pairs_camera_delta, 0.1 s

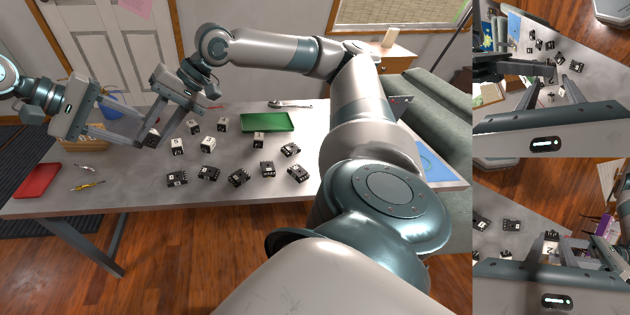R -207 -46 507, -63 70 33, -67 -27 -69, 34. L -232 -62 521, 66 27 70, -51 84 16, 57. Camera 525, 0 -70 -71

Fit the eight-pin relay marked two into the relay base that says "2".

R: position x=+0 y=+0 z=+0 grip=-10 | L: position x=+0 y=+0 z=+0 rotation rx=-0.1 ry=+0.4 rz=+0.4 grip=-40
